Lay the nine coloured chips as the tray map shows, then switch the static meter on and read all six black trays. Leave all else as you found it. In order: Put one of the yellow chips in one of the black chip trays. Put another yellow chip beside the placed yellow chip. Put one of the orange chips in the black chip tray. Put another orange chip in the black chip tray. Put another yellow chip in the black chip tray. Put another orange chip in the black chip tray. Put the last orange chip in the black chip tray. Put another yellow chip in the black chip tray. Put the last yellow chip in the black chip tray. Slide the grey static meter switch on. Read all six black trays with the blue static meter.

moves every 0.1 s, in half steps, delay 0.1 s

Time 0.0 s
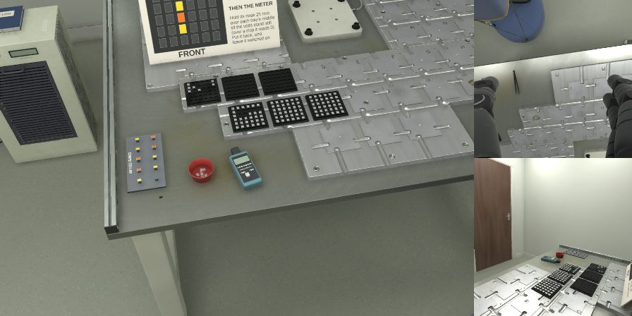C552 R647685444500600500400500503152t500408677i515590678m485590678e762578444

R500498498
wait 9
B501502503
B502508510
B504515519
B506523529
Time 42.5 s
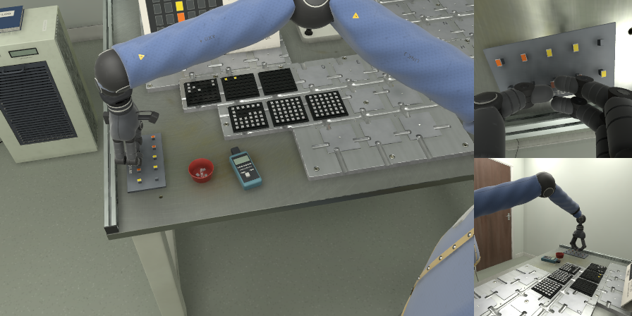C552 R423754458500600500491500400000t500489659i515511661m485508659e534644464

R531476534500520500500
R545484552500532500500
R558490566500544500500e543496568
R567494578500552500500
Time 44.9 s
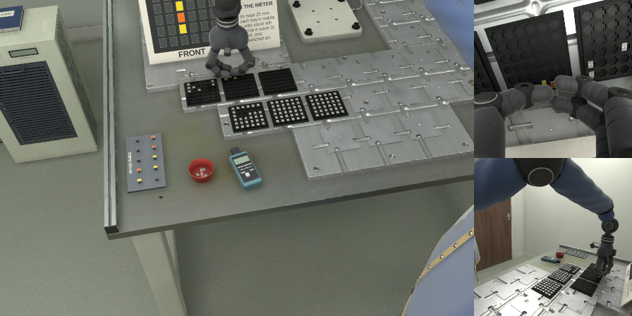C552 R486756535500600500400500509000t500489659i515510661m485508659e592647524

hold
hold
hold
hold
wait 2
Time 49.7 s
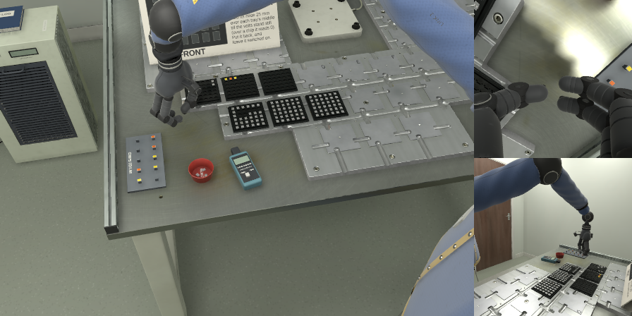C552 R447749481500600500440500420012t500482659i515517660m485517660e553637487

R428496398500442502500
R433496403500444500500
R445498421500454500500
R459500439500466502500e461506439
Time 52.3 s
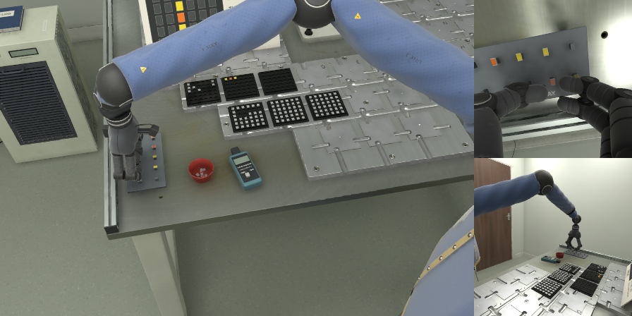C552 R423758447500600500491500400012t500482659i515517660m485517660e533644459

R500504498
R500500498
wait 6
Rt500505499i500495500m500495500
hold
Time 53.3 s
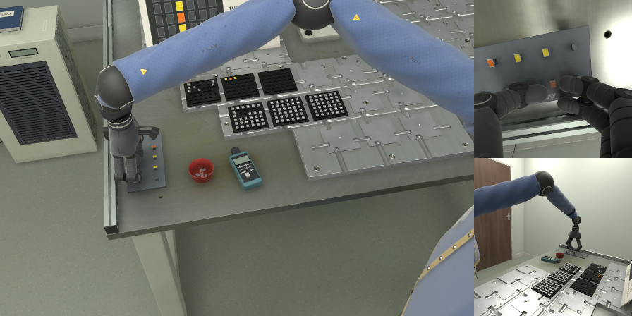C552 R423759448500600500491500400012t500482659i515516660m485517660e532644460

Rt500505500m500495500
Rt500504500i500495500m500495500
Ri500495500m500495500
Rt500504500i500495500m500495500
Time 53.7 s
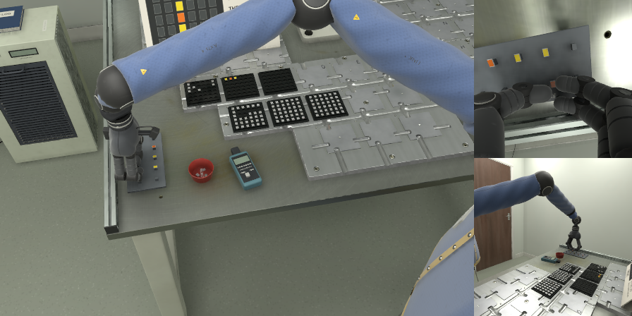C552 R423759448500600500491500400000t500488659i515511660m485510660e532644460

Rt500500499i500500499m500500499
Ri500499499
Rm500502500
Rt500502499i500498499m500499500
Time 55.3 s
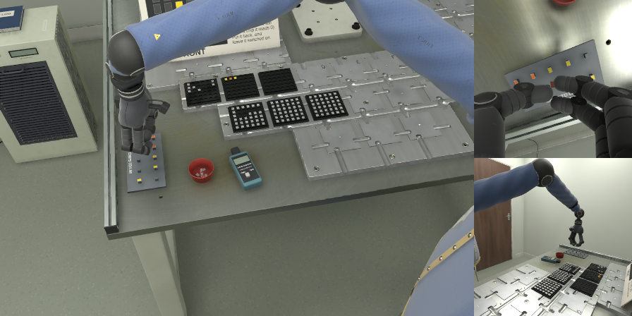C552 R437745465499600500460500408000t500488659i515510660m485508659e547635477

R584498603500556498500e566506590
R583496599500556498500e569508587
R583496599500556498500e570514583
R582498601500556498500e572514577
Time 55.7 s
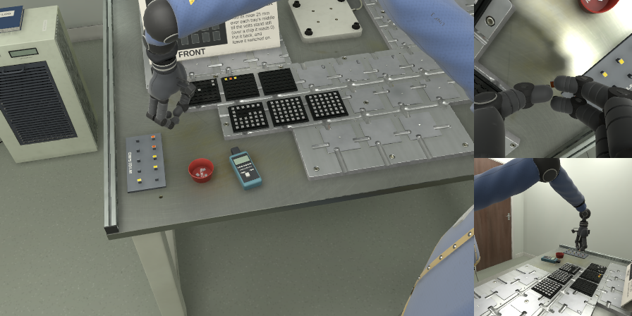C552 R453744485499600500430500429000t500488659i515510660m485508659e564635497

R584500603500556498500e573516572
R582496601500556498500e574516568
R582496601500556498500e573520563
R581496598500556498500e572510553
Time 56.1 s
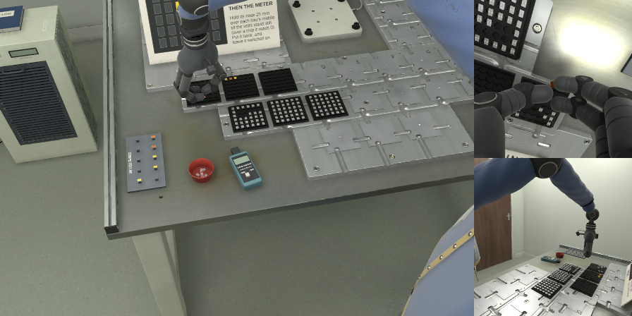C552 R470745507500600500407500464000t500488659i515510660m485508659e581638512

R579498598500554498500e570494536
R570496585500548498500e557494528
R553500562500536498500e541508525
R538510546502524500500e529516524
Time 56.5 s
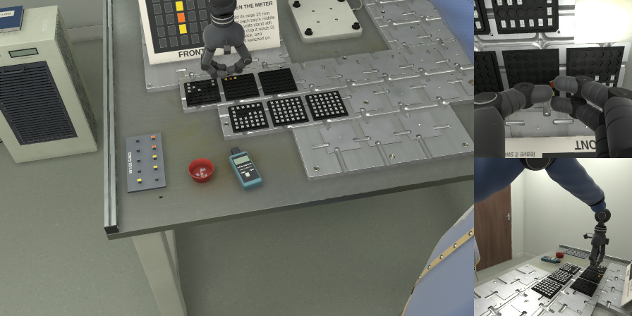C552 R486745527500600499400500500000t500488659i515510660m485508659e595637520

R534526539502512499500
R527534531502506499500
R518542519
R510538509
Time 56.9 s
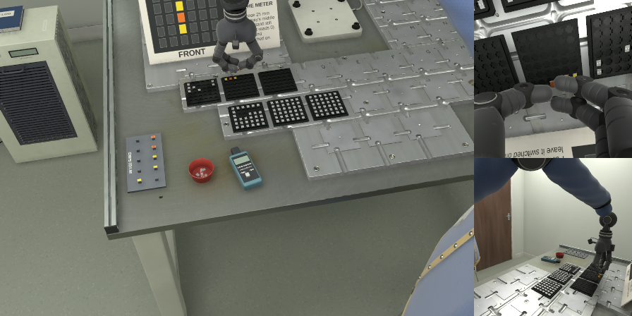C552 R492752536500600500400500509000t500488659i515510660m485508659e599641524

R506528501
R502512499
R501502496
hold
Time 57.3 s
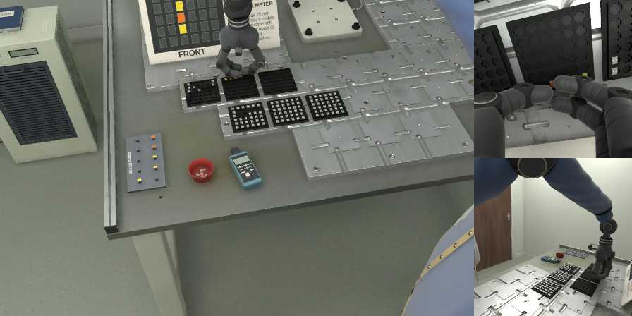C552 R493757536500600500400500509000t500488659i515510660m485508659e599644525

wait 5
R499496498
hold
hold
hold
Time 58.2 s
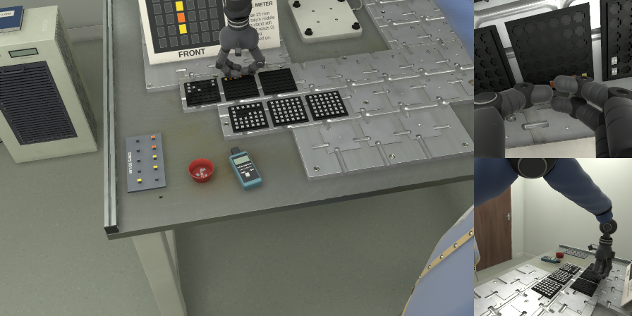C552 R493757536500600501400500509000t500488659i515510660m485508659e599644525

R499500498
R499504498500498502500
hold
hold
hold
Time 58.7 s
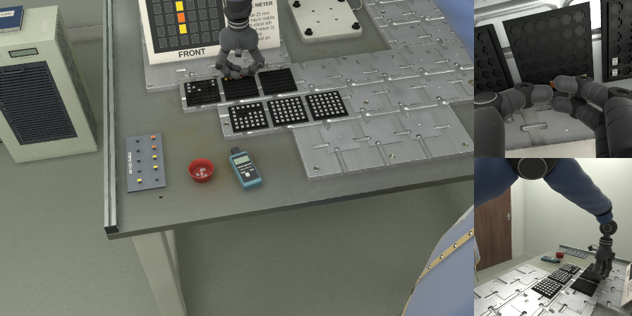C552 R492758536500600500400500508000t500488659i515510660m485508659e599645526

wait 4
Rt500501499
Rt500501500i500499500
Rt500498500i500502500m500502500
Rt500497500i500503500m500503500
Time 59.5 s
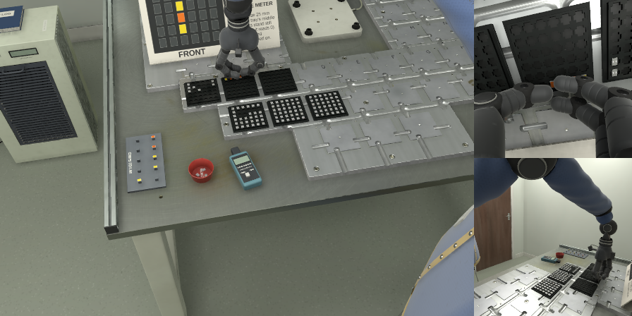C552 R492757536499600500400499508000t500488659i515510660m485508659e599645526

Rt500495500i500505500m500506500
Rt500495500i500506500m500507501
Rm500506501
hold
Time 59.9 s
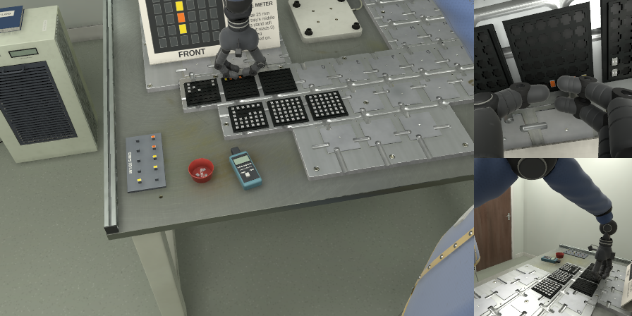C552 R492757536499600500400499508010t500483659i515516660m485515660e599645526

Rm500502500
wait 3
R499484496
R498470493e490486489
R493450486
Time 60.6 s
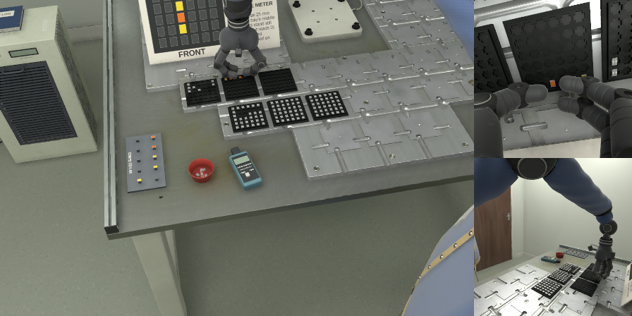C552 R492756536499600500400499508012t500482659i515517660m485517660e599643525

R485440476500498500500
R476448463500488498500
R468468453500478498500
R451482430500466500500e448484467
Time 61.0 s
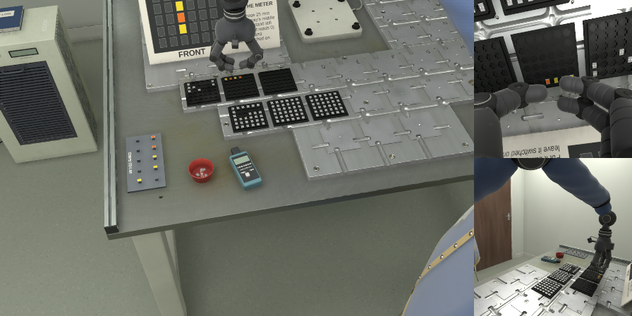C552 R488745529500600500400500500012t500482659i515517660m485517660e595637520

R438490409500454500500e434484457
R428494392500448500500e422488448
R426498389500448500500e421492445
R426498391500446500500e422494442
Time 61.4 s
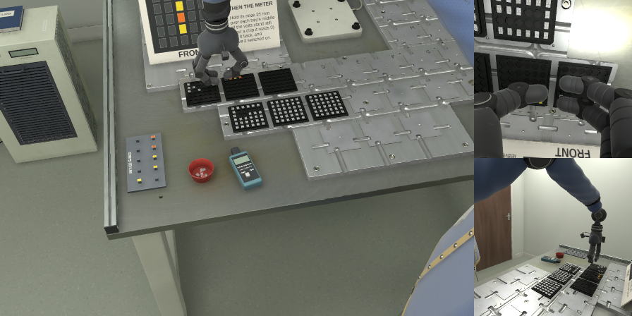C552 R475745511500600500405500469012t500482659i515517660m485517660e581633509

R426496391500446500500e421494437
R426498389500446502500e422496433
R424496391500448502500e423498429
R426496391498448501500e422500423
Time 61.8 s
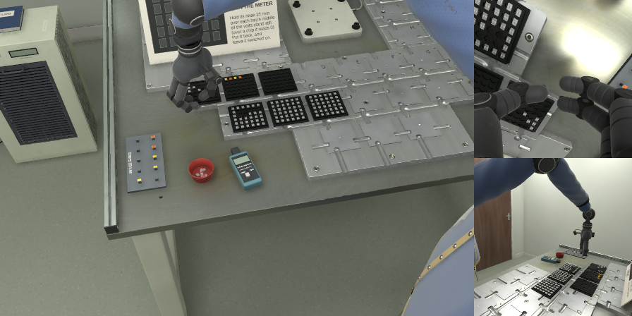C552 R459745489500600501424501435012t500482659i515517660m485517660e565631494

R426496391500446502500e424500417
R426498389500446502500e424504413
R426498391500448502500e425506410
R427498394500448502500
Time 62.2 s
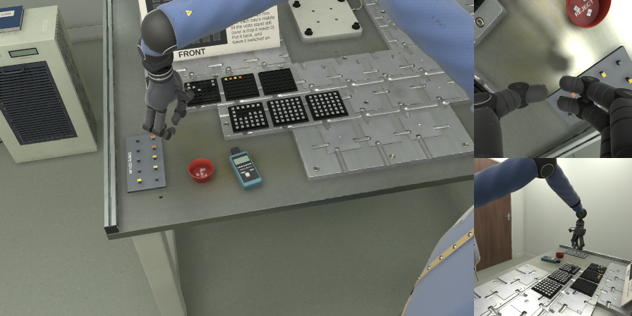C552 R443745466501600500455500411012t500482659i515517660m485517660e549630475

R432498399500450502500
R446500419500462502500
R461504441500474500500
R470518454500484500500
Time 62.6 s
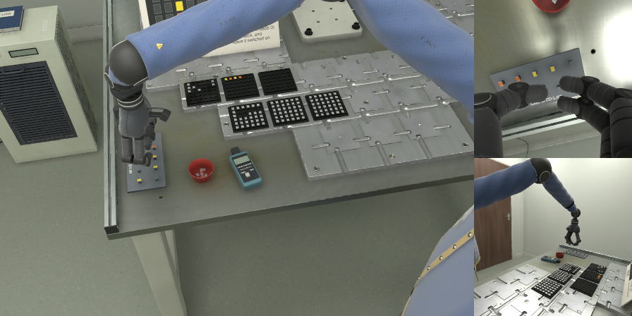C552 R430745447500600500485500401012t500482659i515517660m485517660e539632459

R472532456500490502500
R479542468e469550492
R488542481e476550504
R496532491
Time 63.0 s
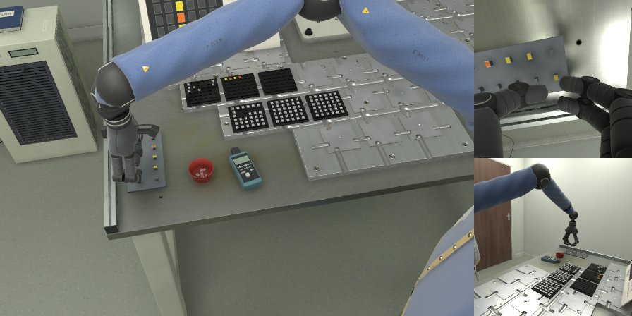C552 R425752439501600500492500400012t500482659i515517660m485517660e533640456

R499520496
hold
R502502499
hold
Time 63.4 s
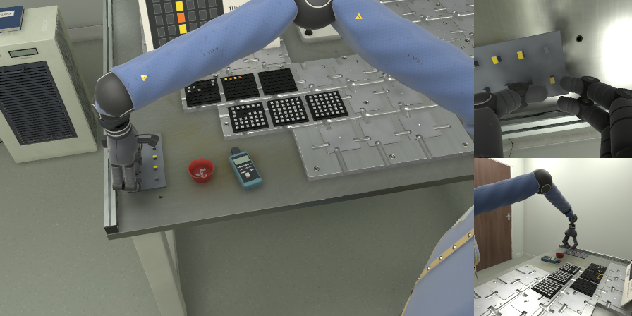C552 R424756439500600500492500400012t500482659i515517660m485517660e532642456

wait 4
R502498499
hold
hold
hold
R502506499
R502512499
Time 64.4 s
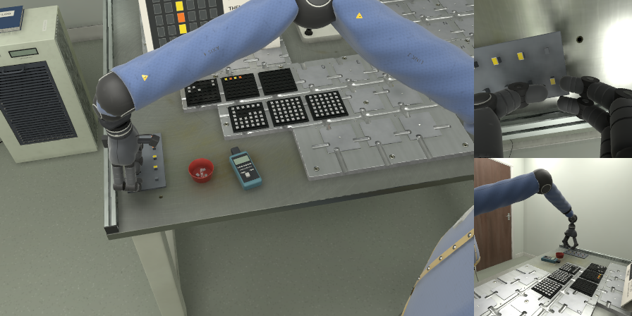C552 R425757439500600500492500400012t500482659i515517660m485517660e532642457

R502512499
R500504498
hold
hold
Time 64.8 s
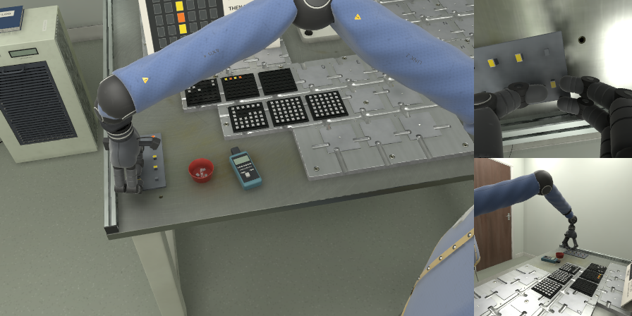C552 R425759439500600500492500400012t500482659i515517660m485517660e532643457

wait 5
Rt500506500i500495500m500495500
hold
Ri500495500m500495500
Rt500504500i500494500m500495500
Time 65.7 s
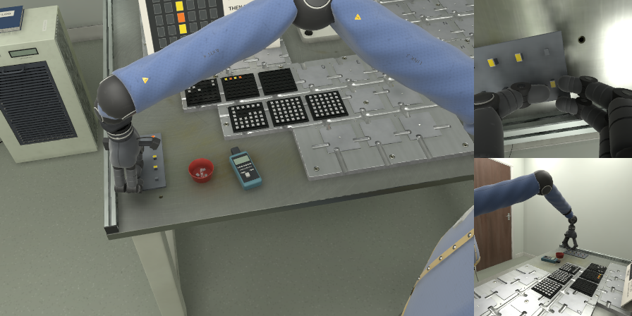C552 R425759439500600500492500400003t500487659i515513660m485513660e532643457

Rt500504500i500495500m500495500
Rt500504500i500495500m500495500
Rt500500498i500499498m500500499
hold
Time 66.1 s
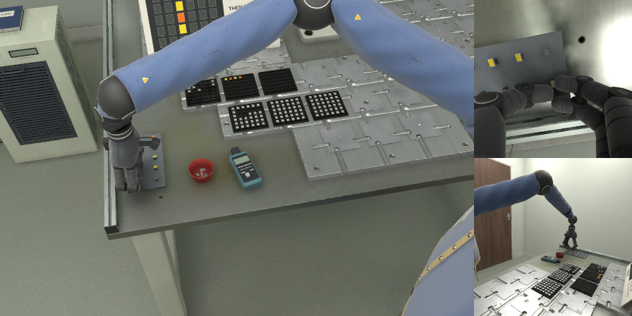C552 R425759439500600500492500400000t500489660i515511662m485507660e532643457

Rm500502500
Rt500501499i500498499m500500501
hold
R502494499t500502500m500499500
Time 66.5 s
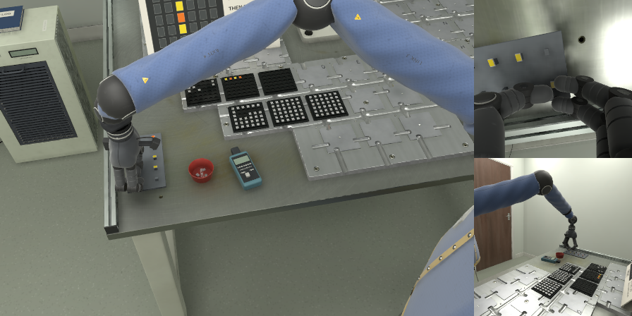C552 R425759439500600500492500400000t500488658i515510660m485509660e532643457

R502486499
R502474500
R502462500i500497499
R507452506500502500500
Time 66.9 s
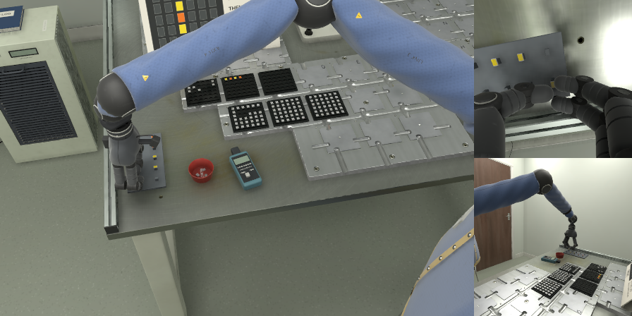C552 R425756439500600500492500400000t500489659i515511660m485508660e533640457

R515448516500506500500
R528454536500516500500
R544466554500528498500
R558480574500538498500e543488568
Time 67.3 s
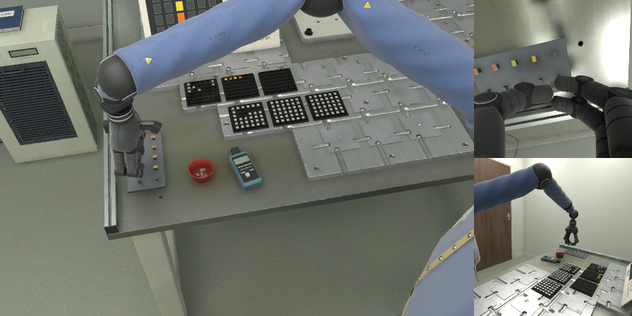C552 R430746447500600500480500402000t500489659i515510661m485508660e539635464

R570490591500546500500e555492588
R577496599500550500500e561502595
R578498602500550498500e563510594
R576498601500552498500e563512588
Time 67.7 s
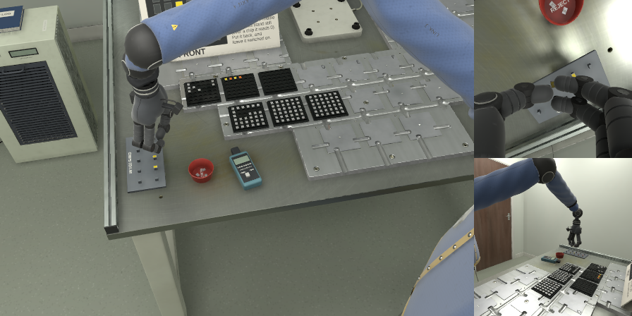C552 R446745467499600500448500415000t500489659i515510661m485508660e553634484

R577496599500552498500e566510582
R577496599500550498500e568512576
R577496599500550498500e569514572
R577498599500552498500e570516569
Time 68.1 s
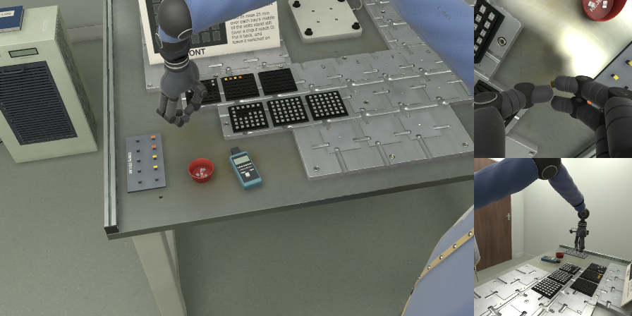C552 R462745489500600500420500440000t500489659i515510661m485508660e569635502

R576498601500552498500e571516563
R577498599500550498500e570518558
R578496602500550498500e571518555
R575496597500550498500e568502541
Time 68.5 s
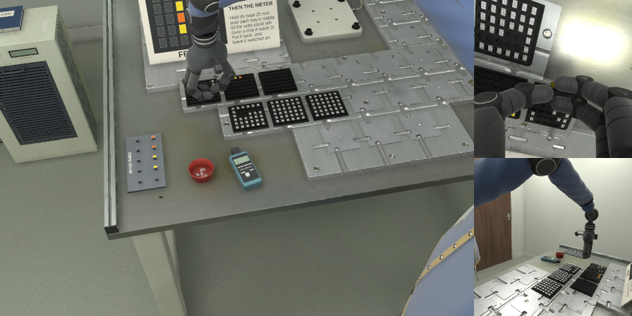C552 R476745509500600500405500470000t500489659i515510661m485508660e586638515

R572498594500548498500e563490528
R561498579502540499500e550496523
R545500559502530499500e536510521
R535510544502520500500e526518521
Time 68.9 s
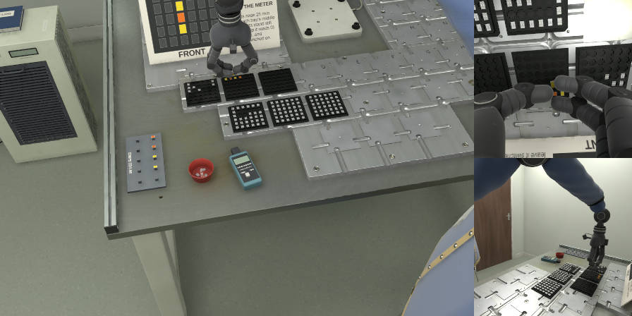C552 R490745527500600500400500502000t500489659i515510661m485508660e598637521

R533526541500510500500e521524522
R529538534500504498500
R518542521
R506536508502500500500
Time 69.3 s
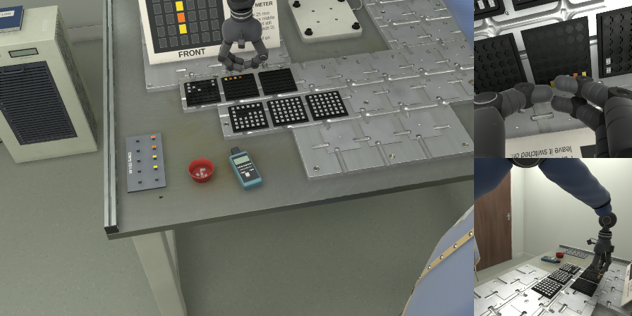C552 R496751536500600500400500509000t500489659i515510661m485508660e602641525

R504524501
R503512497
hold
R499498498
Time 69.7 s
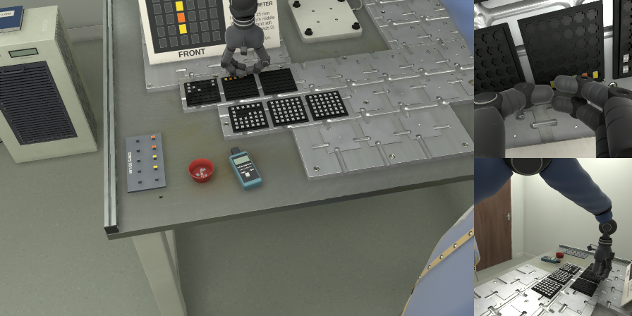C552 R497757537500600500400500509000t500489659i515510661m485508660e603643526

hold
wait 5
R499496496
hold
hold
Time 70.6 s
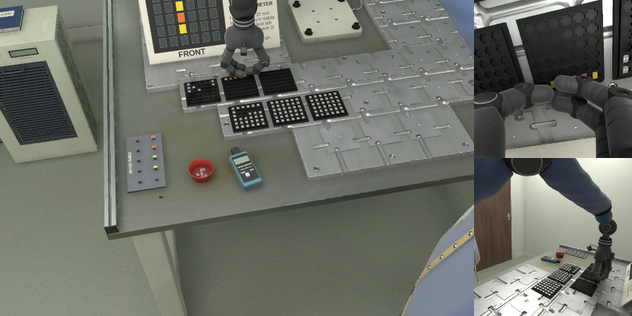C552 R496757537500600500400500509000t500489659i515510661m485508660e602643526

hold
R500500498
R500502498500498500500
hold
R500498498
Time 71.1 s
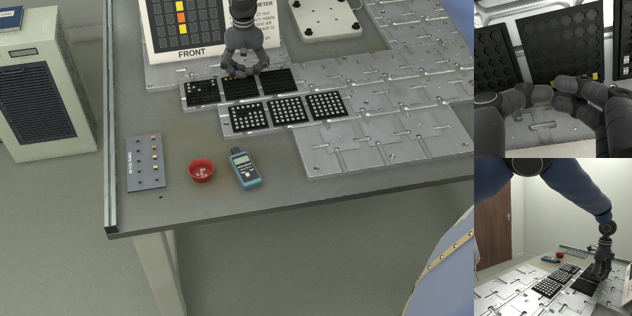C552 R496757537500600500400500508000t500489659i515510661m485508660e602644527

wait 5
Rt500501500i500498499
Rt500500499i500499500
Rt500498500i500502500m500502500
R500496498t500497500i500503500m500503500
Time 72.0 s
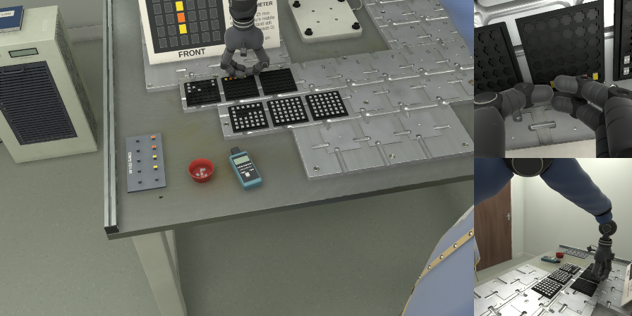C552 R496757537500600500400500508000t500488659i515510661m485508660e602644527

Rt500495500i500506500m500506500
Rt500494500i500506500m500507500
Rt500496500
Ri500502499
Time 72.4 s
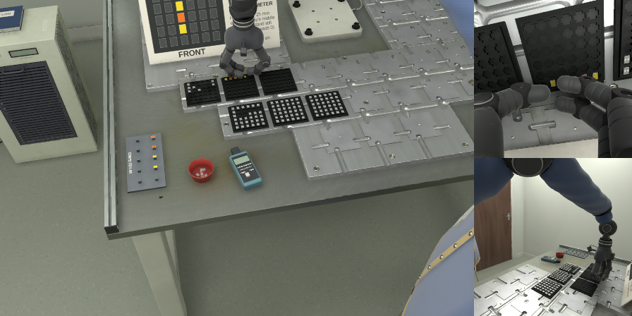C552 R496757537500600500400500508010t500483659i515516661m485515660e602644527

hold
hold
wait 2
R499484496
R496472493
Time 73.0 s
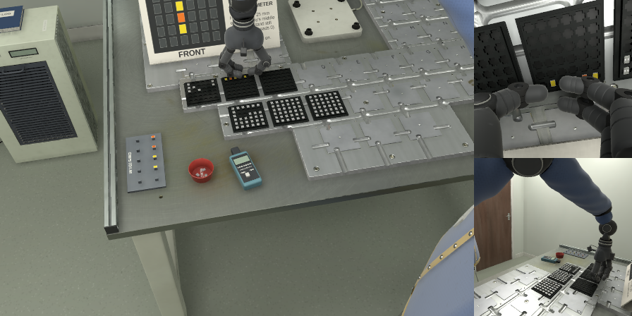C552 R496757537500600500400500508012t500482659i515517660m485517660e602644526

R485464484500498500500
R476466473500494500500e474482481
R467472467500484500500
R460482461500474500500
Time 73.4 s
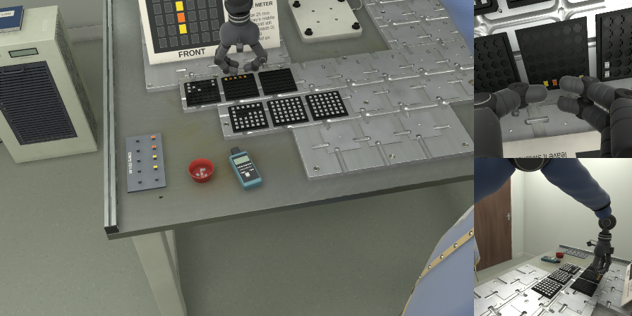C552 R491750532500600500400500503012t500482659i515517660m485517660e599639523

R447490448500460500500
R432496434500448500500e428492458
R423496428500442500500e420490449
R423496428500442500500e420492447
